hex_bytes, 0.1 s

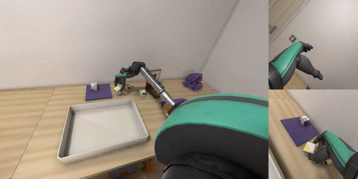R -59 426 581, -12 98 -14, -74 0 68, 21, tips 15 22 124, 15 71 125, 7 44 67, -9 40 60, -21 40 54. L -505 -50 78, 44 -3 90, 88 19 -43, 96, tips 15 12 123, 21 -106 124, 4 -106 125, -13 -107 122, -28 -104 102. Base. Head -48 31. Camera 1287, 7 59 80, 99 -11 0

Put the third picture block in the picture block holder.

6FA7387AD8166178ACEFF7FA7F18018008008008008007E88008008007FC80A7F0800800800800800800000800800800800800800800800800800800800800800800800800800800800
